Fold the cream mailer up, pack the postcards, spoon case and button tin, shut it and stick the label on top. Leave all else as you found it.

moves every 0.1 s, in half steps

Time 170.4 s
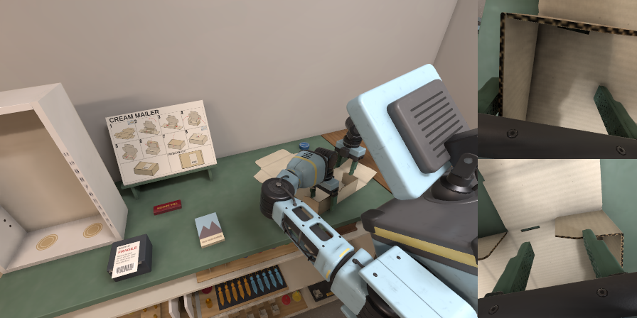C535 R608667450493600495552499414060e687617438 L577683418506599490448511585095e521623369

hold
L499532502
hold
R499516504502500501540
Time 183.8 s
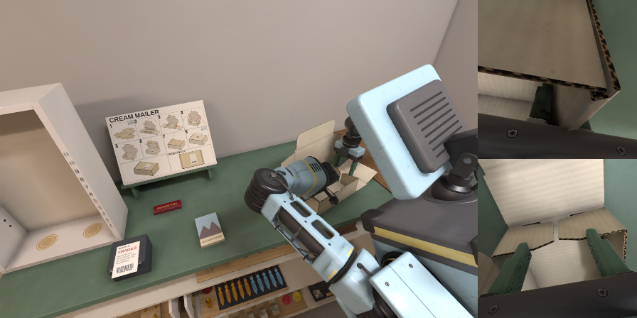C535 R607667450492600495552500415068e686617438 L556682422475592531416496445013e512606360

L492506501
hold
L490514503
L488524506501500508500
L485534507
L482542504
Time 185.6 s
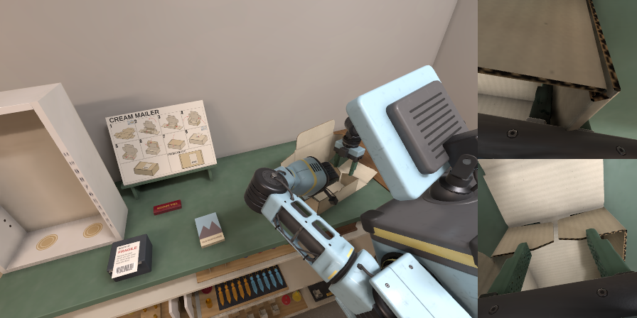C535 R607667450492600495552500415068e686617438 L555682422475591532416496446013e512606360

hold
L489514505
L489526505
L487534505
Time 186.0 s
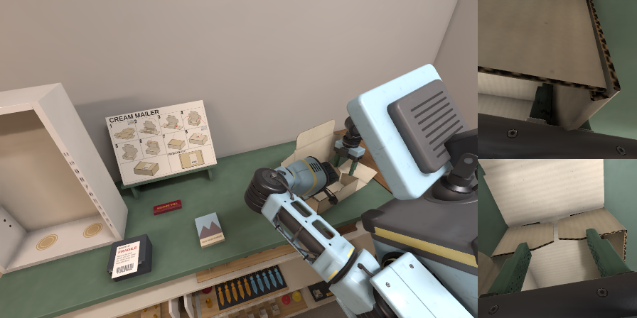C535 R607667450492600495552500415068e686617438 L555682422475591532416496446013e512606360

L483542503
L480546501
L478550499
L478552499
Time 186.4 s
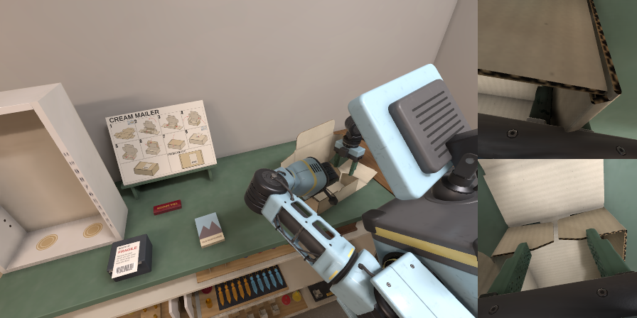C535 R607667450492600495552500415068e686617438 L555682422475591533416496446013e512606360

hold
L482554502
L486552502
L488538504
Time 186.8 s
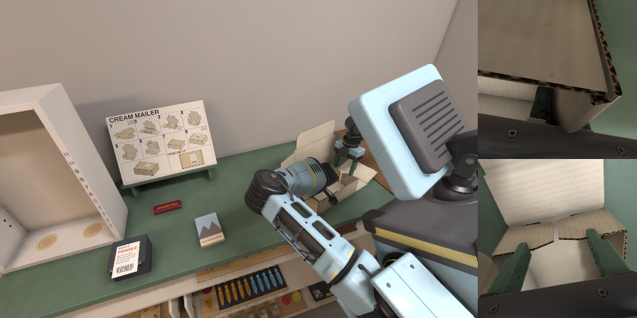C535 R607667450492600495552500415068e686617438 L555683422475591533416496446013e512607360

L489516505
L488506506500500507500
L488504506
hold
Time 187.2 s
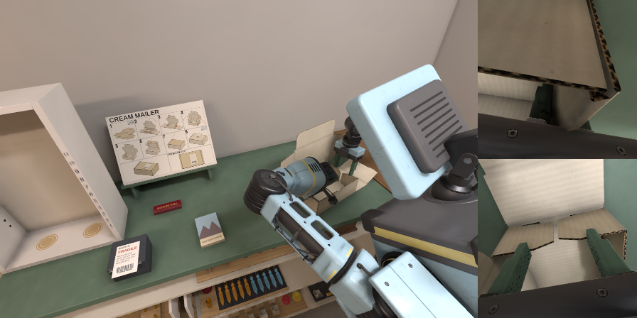C535 R607667450492600495552500415068e686617438 L555682422475591532416496447013e511607360

hold
L492506504501498508510
L492504504505500511507
L493502507511500513500
L493504510514500512497e516490509
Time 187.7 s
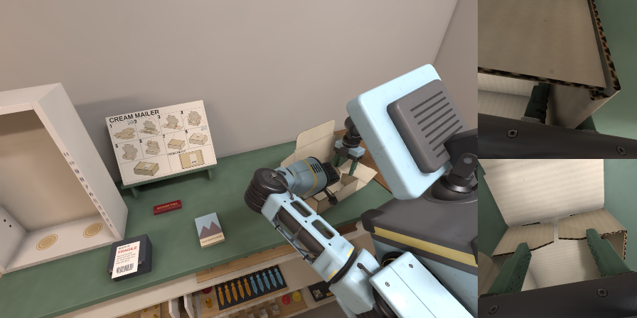C535 R607667450492600495552500415068e686617438 L555681423472590535416494447020e512606360

L495508507509498509500e510496507
L497510505504498505497e508500506
Le502506504
L498512503500500503497
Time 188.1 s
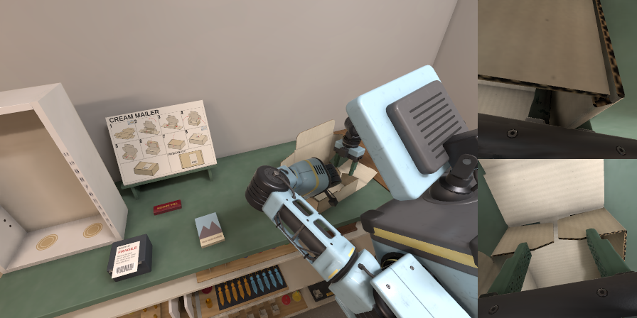C535 R607667450492600495552500415068e686617438 L554681424469587539416494446014e513604360

hold
L498512503500498503497
L497514500500498503497
L497516500499500504497
L497524500499500504497
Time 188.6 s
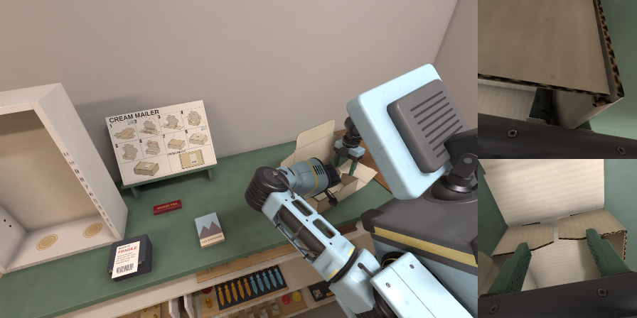C535 R607667450492600495552500415068e686616438 L554681424470587539416495446013e513605360

L497534500
L496540499
L494546498
L493550500
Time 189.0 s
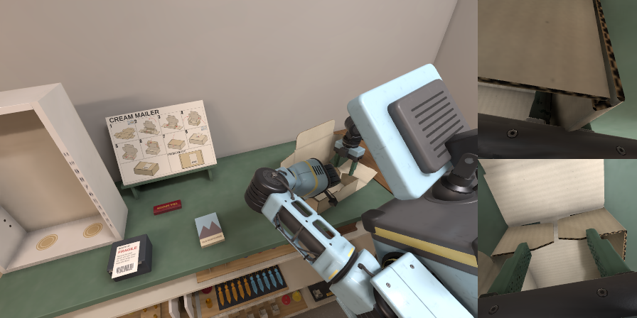C535 R607667450492600495552500415068e686617438 L554681424471588539416496446013e512605360

L491552499
hold
R498504506500500500500 L498502506500500500500
L498502506
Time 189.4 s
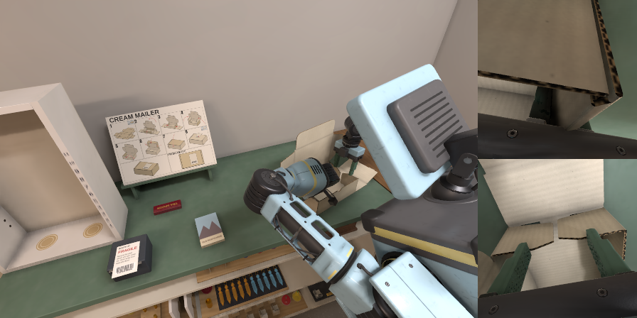C535 R607667450492600495552500415068e686617438 L555681424473589537416497446012e511606360

hold
L497508500501500506497
hold
L496512499503498507500
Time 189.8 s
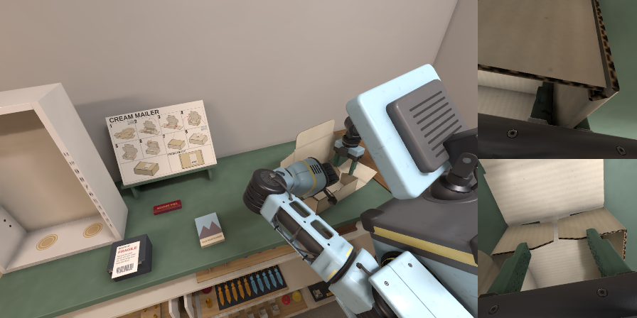C535 R607667450492600495552500415069e686616438 L555681424473588538415497447011e511606359

L494522498504496512500
L492532497504496515500
L492542497
L493548495
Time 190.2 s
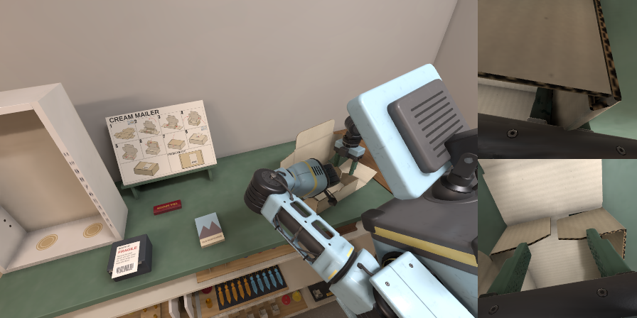C535 R607667450492600495552500415068e686616438 L554681425471587540415496447012e512606360

Le519512518
hold
hold
hold
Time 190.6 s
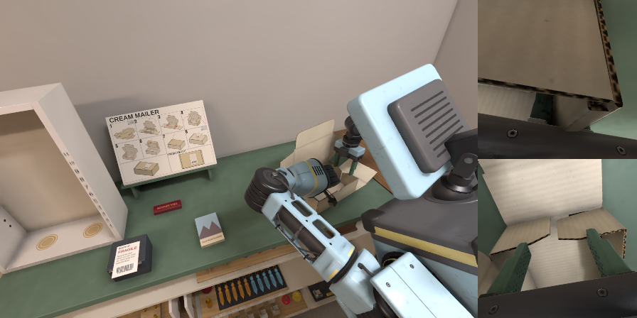C535 R607667450492600495552500415068e686616438 L554681425471587540415497447012e512605360

hold
L491548496
L491552496
hold
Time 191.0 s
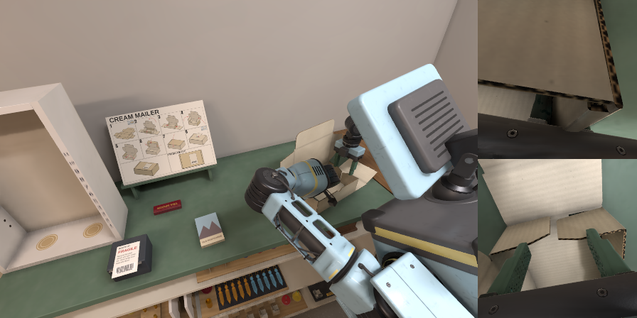C535 R607667450492600495552500415068e686616438 L554681425471587540415497447012e512606360

R498504503 L498504503500500500500
hold
L495502507
R500504503 L496504502503498507497
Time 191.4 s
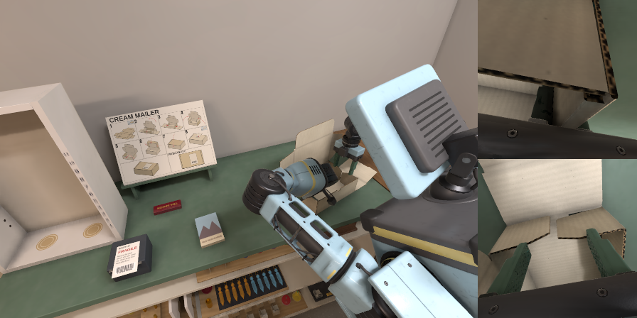C535 R607667450492600495552500415069e686616438 L555681425474588540415499448010e511606359

hold
hold
R504490508499504502496
R510478514496510502460
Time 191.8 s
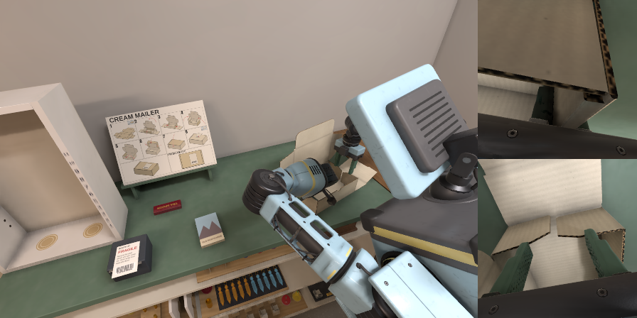C535 R607666451492600495551500414064e686616438 L555681425475588540415499448010e511606359

R518474523494520505460
R527480524490526507460
R533488526487530508464
R536494525485534507500
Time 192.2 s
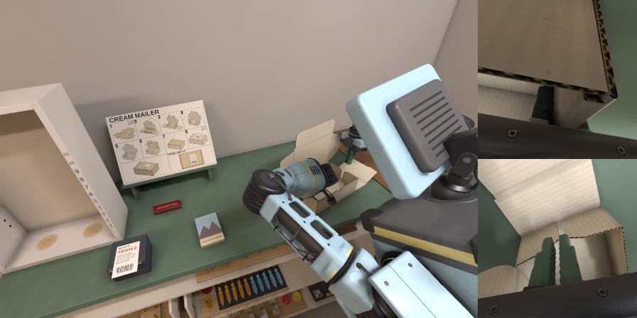C535 R614661456485598489533495406000e693616437 L555681425475588540415499448010e511606359

R537498524485534507500
R537500524484534506500
R537502524484534506500e537504489
R537502524485534507500
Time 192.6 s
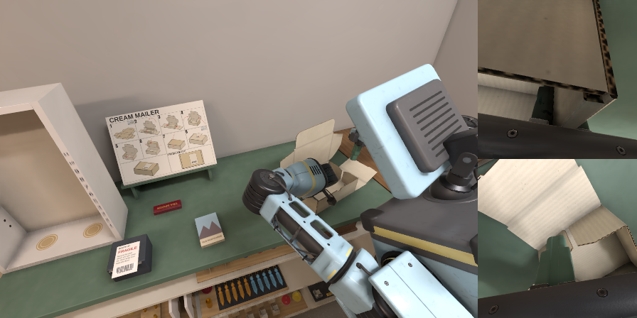C535 R622661461476596483508484402000e701618435 L555681425475588540415499448010e511606359

R539502525485534507500
R540504523483534507500
R537506521483532507500
R535508523484532506500
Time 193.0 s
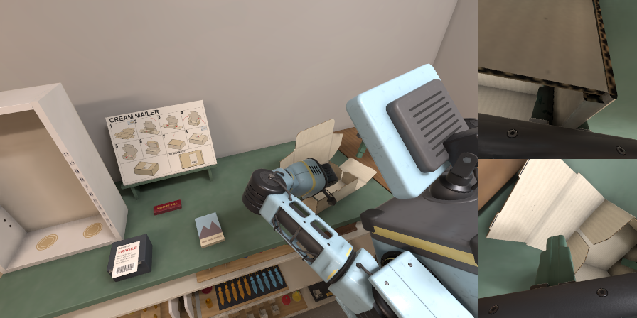C535 R629662465468592479488474404000e709620432 L555681425475588540415499448010e511606359

R534512522483532503500
R532516520479532502500
R532522520479532502500
R531524519479530502500
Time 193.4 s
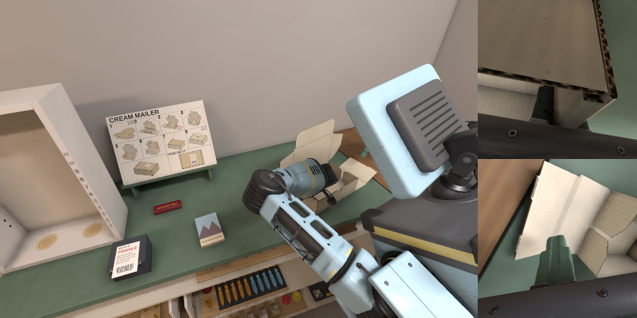C535 R637665470459587474464459416000e713623430 L555681425475588540415499448010e511606359

R531524519477530501500e511506495
R531526519477530501500
R531524519479530502500
R527526517477530501500
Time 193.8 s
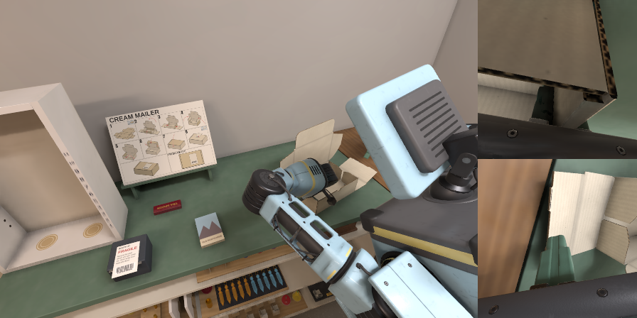C535 R644670473451582470448445435000e716625429 L555681425475588540415499448010e511606359

R522532513477530501500
R514542508478528499500
R503554502478528499500
R492558497478524499500
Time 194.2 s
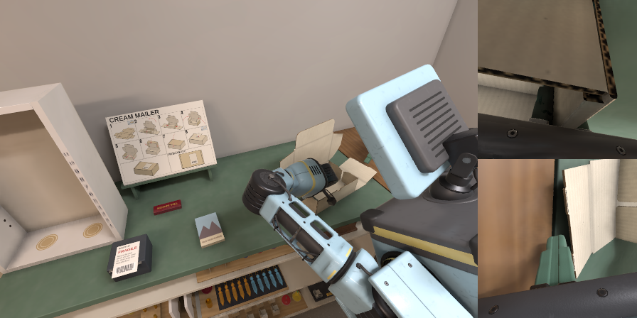C535 R646678475445577468438437454000e717629428 L555681425475588540415499448010e511606359

R492540497486514500500
hold
R500502500
hold
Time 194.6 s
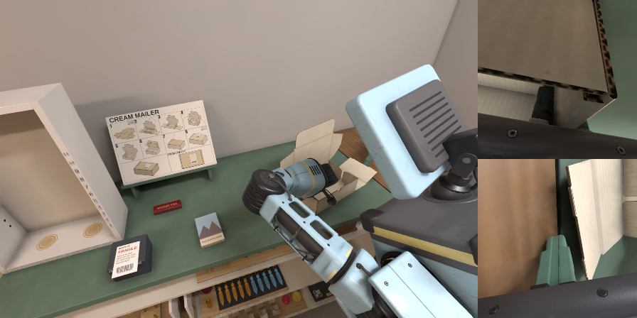C535 R645683474443575466435434462000e716632428 L555681425475588540415499448010e511606359

hold
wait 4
R484500488499502502500
R466494478498502503500e505494496
R465474480498502506500e503488500
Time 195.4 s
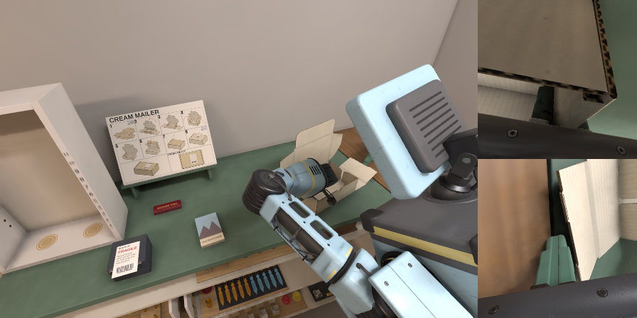C535 R642683472442574466435433463000e717631428 L555681425475588540415499448010e511606359

R475452487497500508520
R480446491497500505500
R483456490497500505540
R476456488497500505528
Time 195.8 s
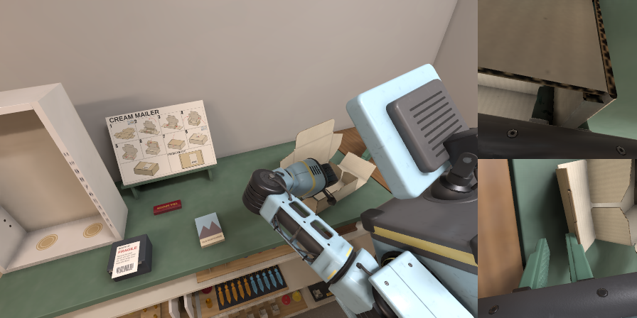C535 R637673469439571465438430465029e717629428 L555681425475588540415499448010e511606359

R472454485497500505535
R460456477497500505500
R451464472495500507522
R440474467496500509500e487492508
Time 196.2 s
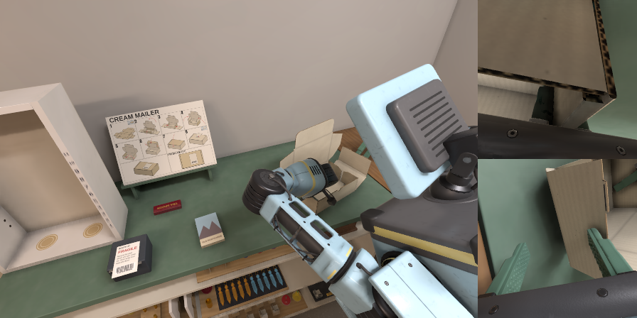C535 R629664465436568464441427466078e716627428 L555681425475588540415499448010e511606359

R433484463496500509500 L497504500500498507500
R427490458498500503500
R424498456500500497492
R428510459507500490500
